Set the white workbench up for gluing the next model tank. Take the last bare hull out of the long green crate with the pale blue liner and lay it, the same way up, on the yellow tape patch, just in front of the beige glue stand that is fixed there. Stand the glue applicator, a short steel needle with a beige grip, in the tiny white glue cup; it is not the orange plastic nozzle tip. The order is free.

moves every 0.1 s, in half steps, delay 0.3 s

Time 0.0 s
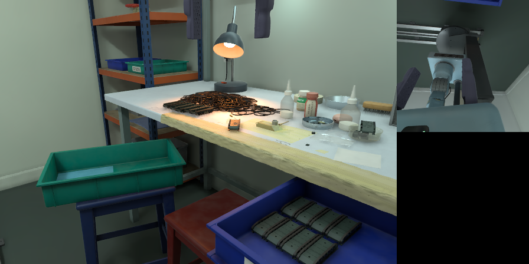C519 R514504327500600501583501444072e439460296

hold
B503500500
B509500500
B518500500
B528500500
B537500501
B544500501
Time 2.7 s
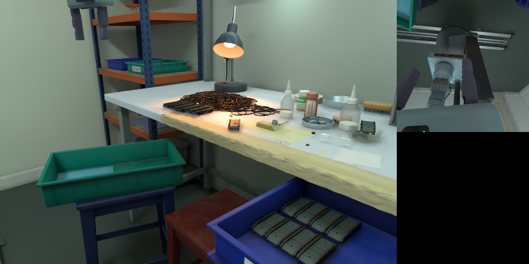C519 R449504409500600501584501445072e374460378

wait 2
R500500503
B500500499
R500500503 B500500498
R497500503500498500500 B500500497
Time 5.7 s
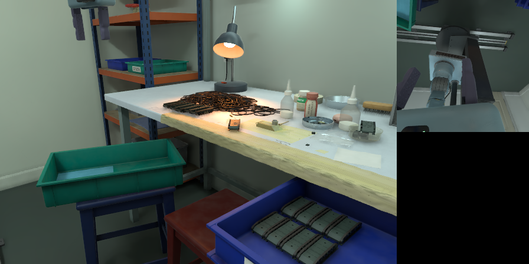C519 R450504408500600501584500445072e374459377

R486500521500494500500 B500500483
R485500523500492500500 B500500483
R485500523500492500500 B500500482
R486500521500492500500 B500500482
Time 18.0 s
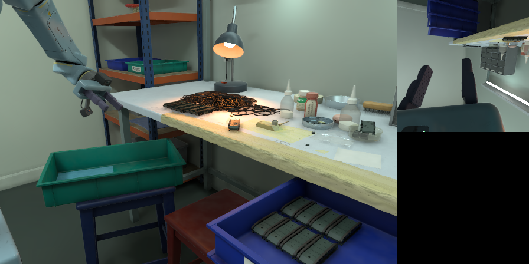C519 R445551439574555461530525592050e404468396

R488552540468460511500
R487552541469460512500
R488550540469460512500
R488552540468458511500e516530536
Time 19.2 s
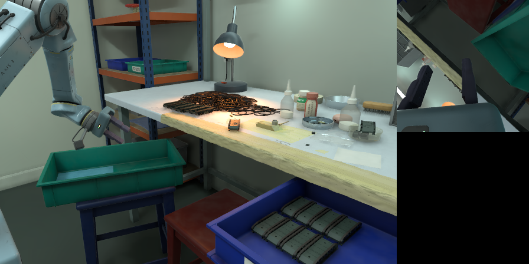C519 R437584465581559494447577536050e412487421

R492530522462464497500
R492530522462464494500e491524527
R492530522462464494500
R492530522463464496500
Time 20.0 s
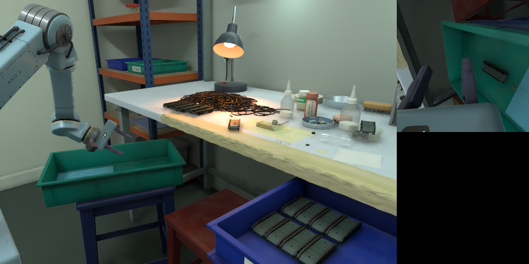C519 R434598475583556507452577459050e407497434

R491530520463464496500
R489532522462464494500
R490532523462464494500
R492532522463464496500
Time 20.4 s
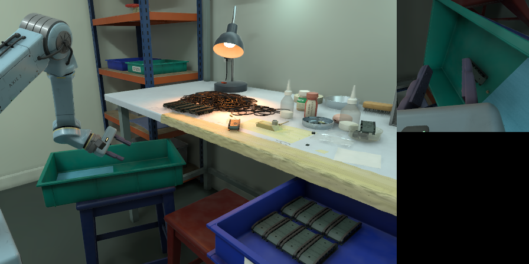C519 R432604479582556513467564430050e404502439

R491530520463464496500
R491532520461464496500e496520514
R491532520462464497500
R492530519466466496500
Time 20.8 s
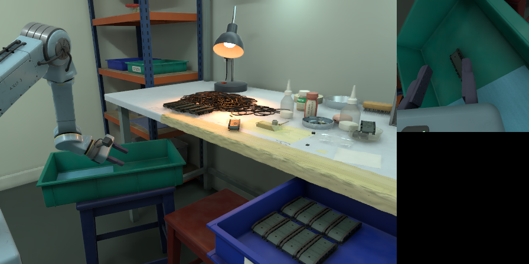C519 R430612484579558520495538408050e401506444

R493524516471472495500
R494520512476478496500
R496512508484486500500
R498508504490492500500
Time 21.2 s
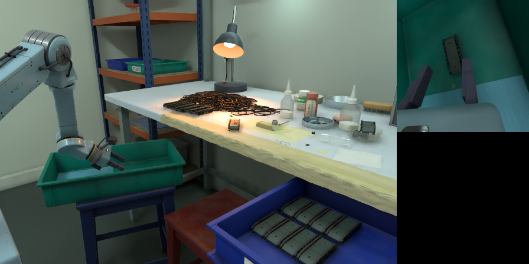C519 R428619489575562524522511403050e399511447

hold
R498500501500498500500
hold
R500500500
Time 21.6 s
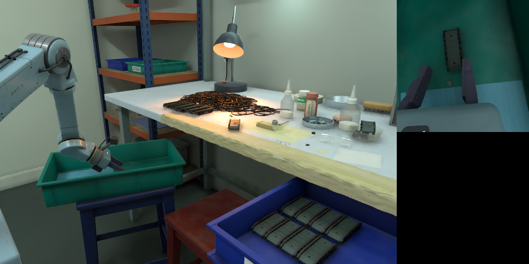C519 R427621490573564524531500405050e398513449

R503502500
R507504502
R514506504500502500500
R526510507
R536514510500502500500
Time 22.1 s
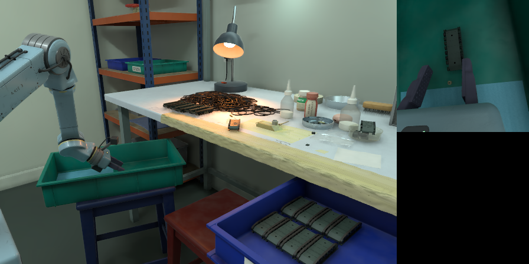C519 R427621490573564525532500405050e398513449

R539518510500502500500
R536520510500502500500
R530520509
R522516505
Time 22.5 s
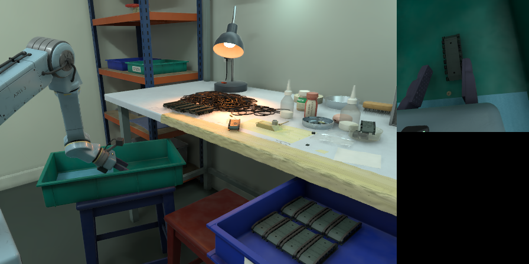C519 R433624492574564523530500405050e400515449

R512512503
R507508502
R503504503
hold
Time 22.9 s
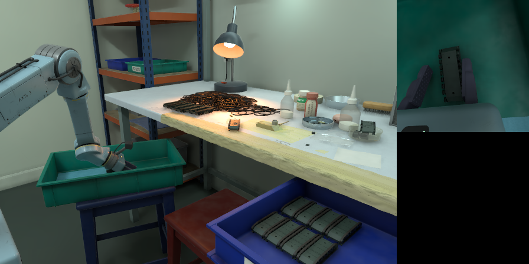C519 R439628494574564523529500404050e404520450

hold
R500500500500500500480
hold
hold
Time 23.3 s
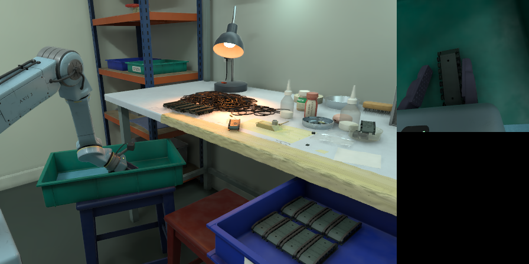C519 R440629494574564523530500404050e405521450

hold
R500500500500500500496
hold
hold
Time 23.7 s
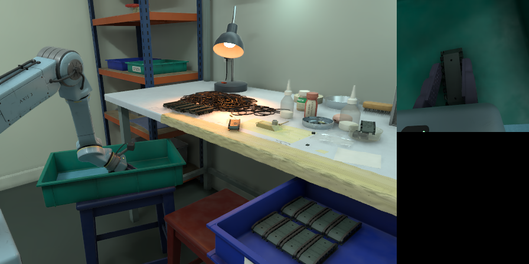C519 R440629494574564523529500404032e405521450

R497496500
R495490497
R497480493500504500500
R500468487500508500500
R508454478503512500500e507460479
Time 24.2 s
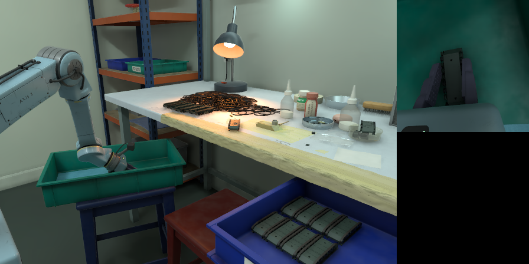C519 R440629494574564523529500404032e404521450

R518440468504518499500e510450471
R531428459504524499500
R538422454504528499500
R544418449503532497500
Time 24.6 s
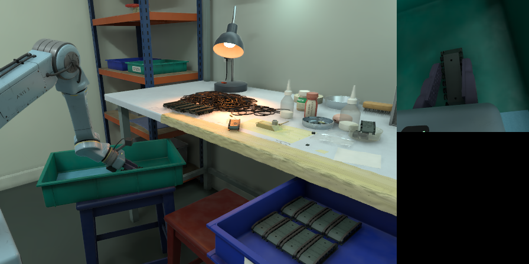C519 R440622491575563520525501403032e404515447

R544418449505532496500
R546418448506532498500
R549418446504532499500
R550422447504532499500e516456449
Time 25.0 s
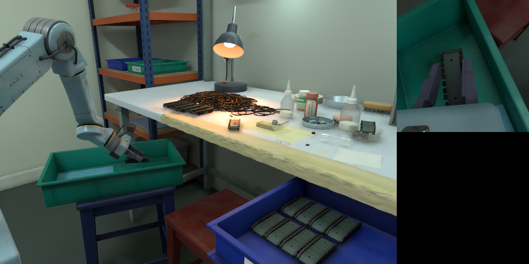C519 R448605481578562506504504400032e406502439

R551428446504534499500
R558432441506534501500
R559434442504534502500
R562434440504536502500
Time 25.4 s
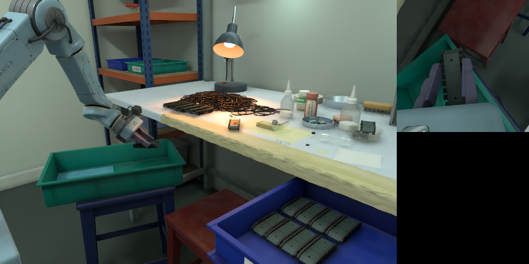C519 R458587470578561489480508402032e408490428

R562438443504534502500
R566444445504532502500
R568452448501528502500
R573460454501522502500
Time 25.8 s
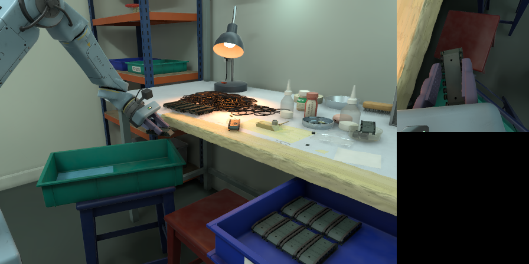C519 R471573457572563471455511411032e411483418

R578470460500518503500
R585482465498512501500
R588490473497506500500e548528492
R591492473496504501500
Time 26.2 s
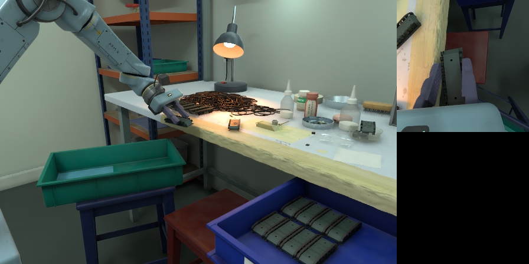C519 R487562446564565458437512423032e416482412

R592496475496504501500
R592494477497504500500
R591494476497502500500
R588496476497502503500
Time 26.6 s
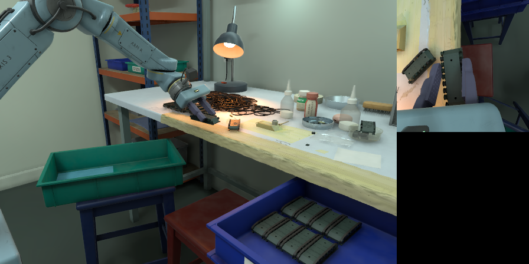C519 R506559439560565452432509427032e426488411

R585496478497504503500
R572496481
R557496485497502500500
R538496490
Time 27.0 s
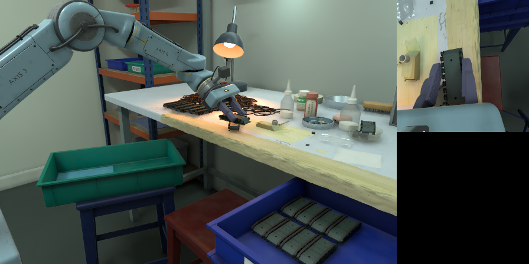C519 R526558434557564449430507429032e437498411

R522500495
hold
hold
R500500500
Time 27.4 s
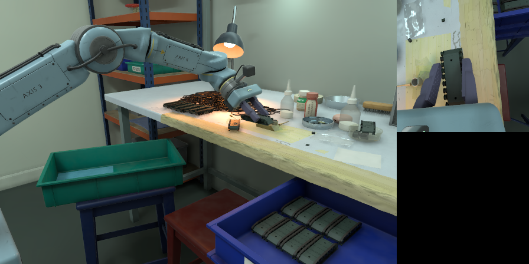C519 R539557430556564447428505430032e445509411

hold
hold
R504502505
R510506510
R519512518
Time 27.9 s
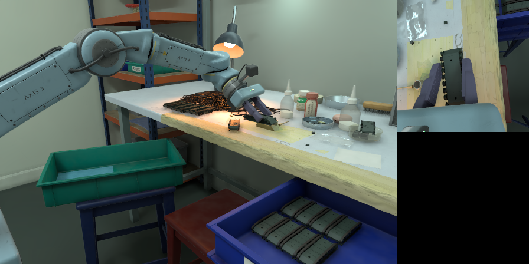C519 R540557430556564447428505430032e445510411

R526516523500498497500
R526524523
R521528519
R514530514
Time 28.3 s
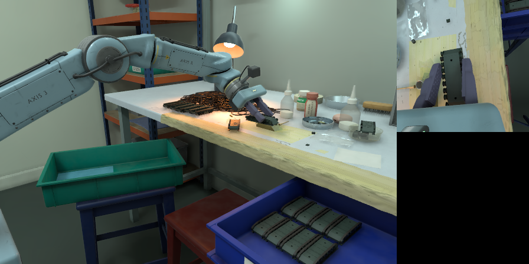C519 R543558432556564447428505430032e447516413

R506526508
R503520503
R501514502
R500510500
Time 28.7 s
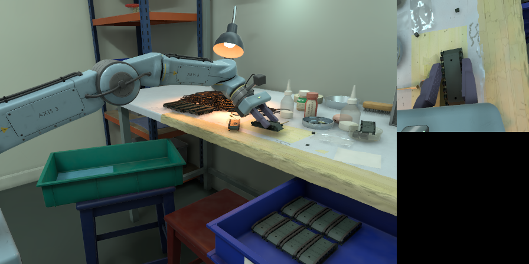C519 R547564436557563448429506430032e451529417

hold
R502502499
hold
hold
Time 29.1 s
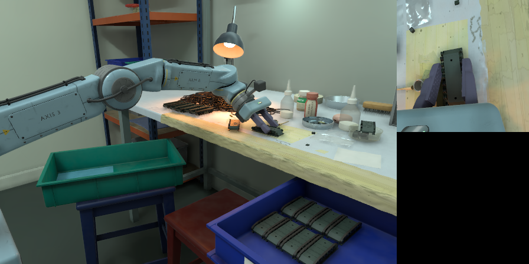C519 R548568437557563448429506430032e451531417

hold
R499502498500500500510
R499502498500500500507
R500500500
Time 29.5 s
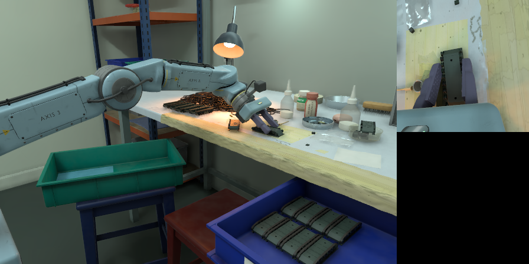C519 R548568437557563448429506430032e451531417

hold
hold
hold
R500498500
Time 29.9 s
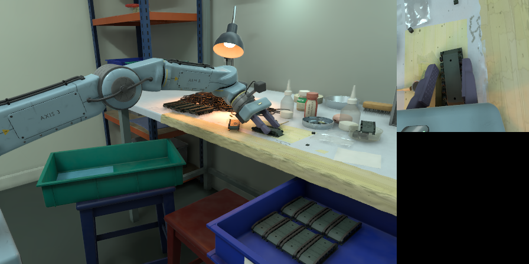C519 R548568436557563448429506430039e451530417

R500494500
R499484498
R496476501
R493470511500498500500
R488468523500496500500
R480470539502492499500
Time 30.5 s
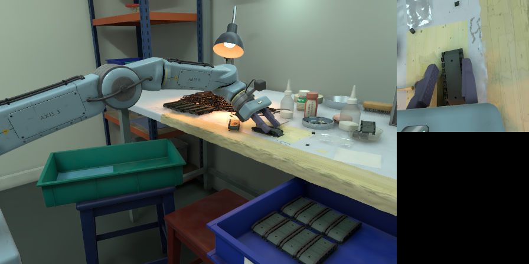C519 R548566436557563448429506430039e451530417

R474472554502488499500
R468480572503482500500
R462488584501478502500
R458496588500474503500
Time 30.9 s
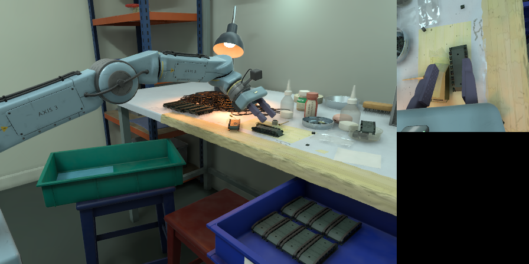C519 R545560441559563450432507427039e448526419

R456500589501470504500e475476520
R457502583500470503500e477478516
R455508582497470503483e475484520
R453512579494472502500e473490521
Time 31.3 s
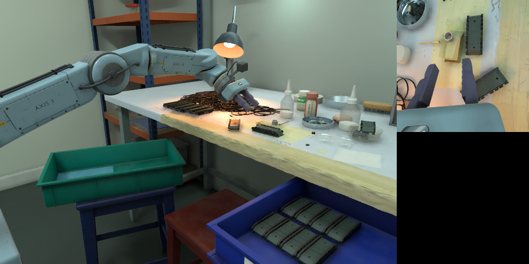C519 R538557456565564459442507419039e442522424

R455512569494474502500
R462512558494478502500
R471508547496482501500
R481508531497488500500
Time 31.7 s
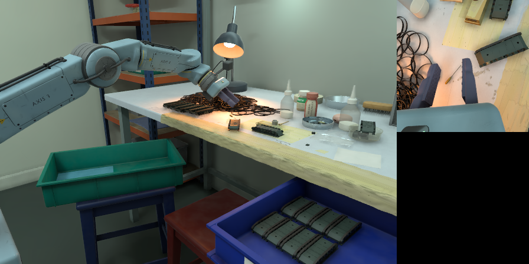C519 R527558477572565475464504407031e436518428

R489504519
R496500508500498500500
R498502501
hold
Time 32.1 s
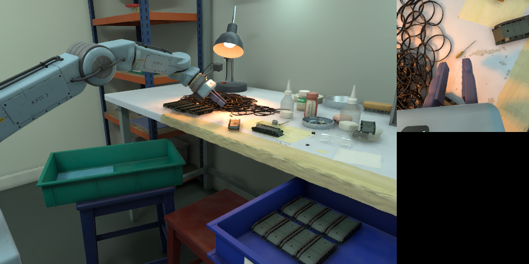C519 R520560487574565483477500403022e433518431

R500500500
R502500499500500500504
R507504497
R515508493
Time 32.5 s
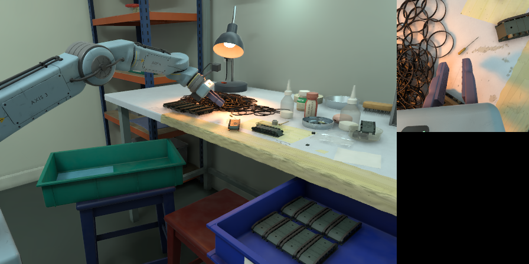C519 R519561488575565483478500402022e432518432

R526514487500500503500
R530520483
R526526487
R517528492500498500500
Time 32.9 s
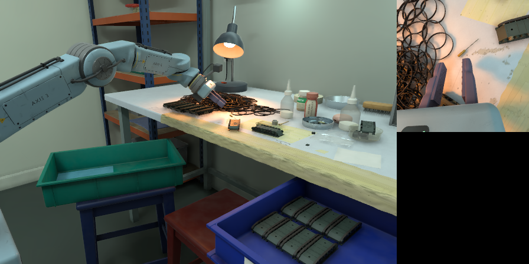C519 R521561487575565483478500402026e433519432

R508524494
R502516493
R497508493
R496504485
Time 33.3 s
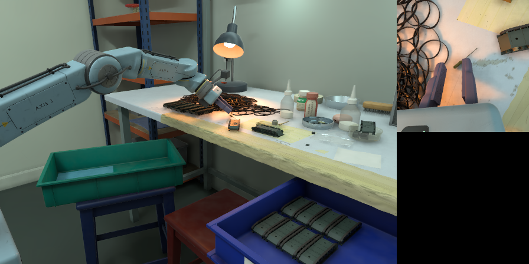C519 R526567485574566484479500402026e437523431

R495502481
R495500481
R495502481
R495502481
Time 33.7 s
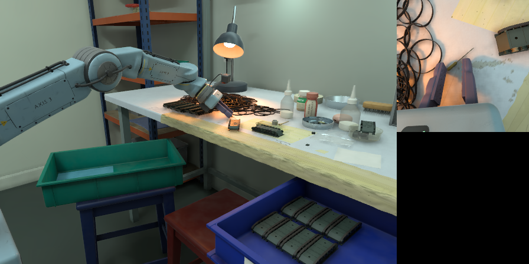C519 R526569483574565484479500402026e437520429

R496502485
R498502491
hold
hold
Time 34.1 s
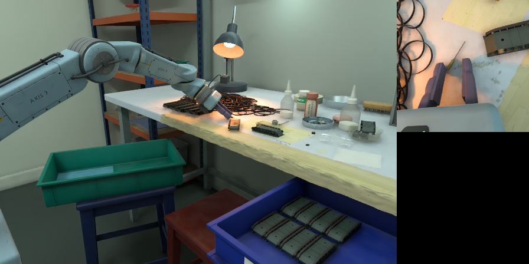C519 R525569479574565484479500402027e436515426

hold
R496500495498504501495
R494500492500510500491
R492500493499512498500
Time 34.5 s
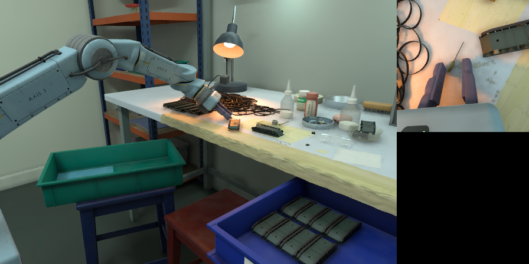C519 R524569478574565484479500402027e436513425

R492500493499510498496
R492500493499510498500
R491500492499510498500
R495500497500506500500
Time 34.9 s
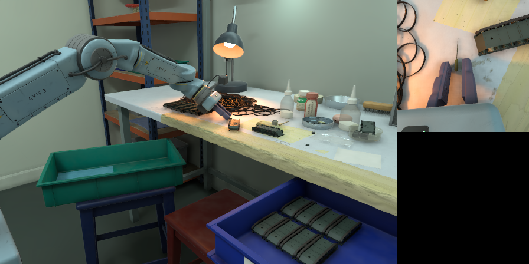C519 R523569476573565480473500404018e435514426

hold
hold
hold
R503498500497506497500
